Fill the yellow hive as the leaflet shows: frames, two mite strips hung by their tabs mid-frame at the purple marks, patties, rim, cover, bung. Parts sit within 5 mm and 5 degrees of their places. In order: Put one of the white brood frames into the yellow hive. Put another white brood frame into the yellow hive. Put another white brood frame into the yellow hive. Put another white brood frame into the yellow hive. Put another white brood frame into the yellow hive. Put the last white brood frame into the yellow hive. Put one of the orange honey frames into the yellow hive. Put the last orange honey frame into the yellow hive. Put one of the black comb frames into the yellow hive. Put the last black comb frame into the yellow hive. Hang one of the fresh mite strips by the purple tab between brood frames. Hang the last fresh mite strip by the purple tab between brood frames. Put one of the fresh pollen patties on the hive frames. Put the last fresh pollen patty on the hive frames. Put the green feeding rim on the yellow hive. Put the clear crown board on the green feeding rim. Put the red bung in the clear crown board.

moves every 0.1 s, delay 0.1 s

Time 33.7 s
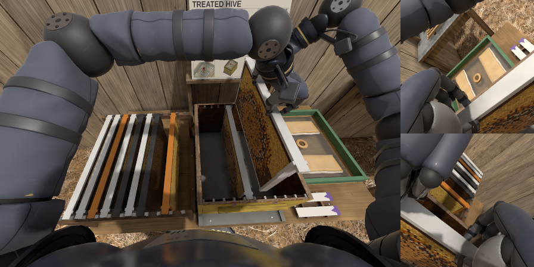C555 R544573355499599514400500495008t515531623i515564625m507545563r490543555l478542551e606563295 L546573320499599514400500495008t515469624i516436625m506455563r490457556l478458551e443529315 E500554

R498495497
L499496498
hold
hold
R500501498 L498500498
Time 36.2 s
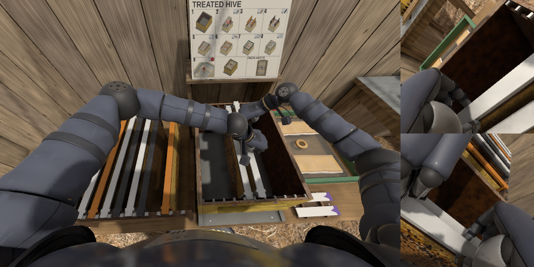C555 R543631355499599513400500496008t515531623i515564625m507545563r490543555l478542551e607585285 L545631320499599513400500496008t515469624i516436625m506455563r490457556l478458551e444561317 E500554

hold
R499499498 L499500499
R499502498501500499500 L500504499501500500500
R499506498 L500507499
R499508498 L500508499
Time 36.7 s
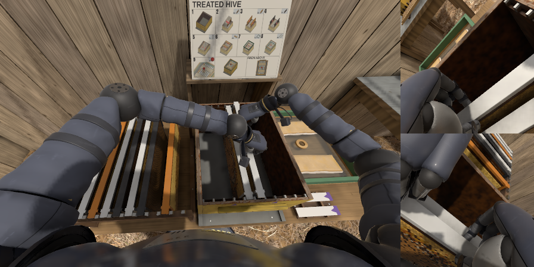C555 R543633355500599514400500496008t515531623i515564625m507545563r490543555l478542551e607586284 L545633320499599514400500496008t515469624i516436625m506455563r490457556l478458551e444562317 E500554

R500508498 L499508499e499514498
R500507498 L499507499e498517497
R499504499 L499505499e499511498
R499502499 L498504499t504461480i508541477e500505499
R499500498 L498502499e500501500
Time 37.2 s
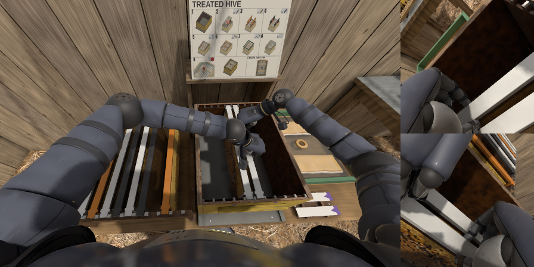C555 R544638355500599514400500496008t515531623i515563625m507545563r490543555l478542551e606588284 L545637320499599514400500496008t515469623i516436625m506455563r490457556l478458551e444568316 E500554

Le500500500
hold
hold
R498501499t504530487i507467484 L498502500t503470487i506533485
Rt501511497i502488496 Lt501489497i502512497
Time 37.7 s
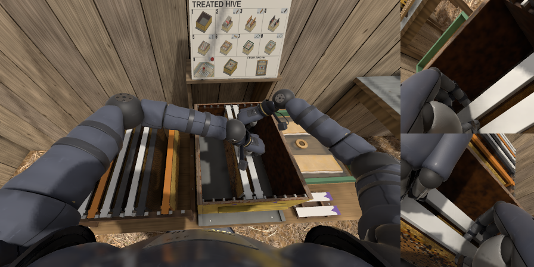C555 R544638355499599514400500496008t515531623i515563625m507545563r490543555l478542551e606588284 L545638320499599514400500496008t515469623i516436625m506455563r490457556l478458551e444569316 E500554

Rt500499500i500501500 Lt500501500i500499500
Rt500499500i500503500 L498502500t500502500i500498500
Rt500498499i500505500 Lt500503500i500497500
Rt500498499
Ri500505500 Lt500503500i500499500
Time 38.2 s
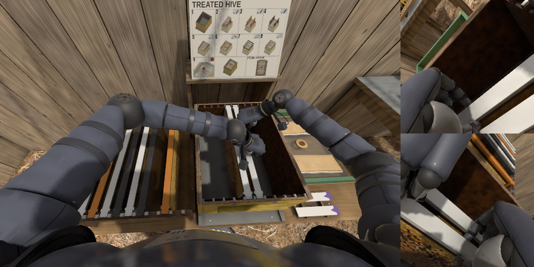C555 R544638355499599514400500496012t515527623i515564625m507545563r490543555l478542551e606588284 L545638320499599514400499496011t515470624i516433625m506455563r490457556l478458551e444569317 E500554

R498501499500499500500t500499500i500506500 Lt500503499i500502499
R498500499 L497501500t500504499
R497495498i499506500 L496496500i500502500
R496488498i499506500 L496489500t500504500
R494478500500501499500i499506500 L493478500t500505500
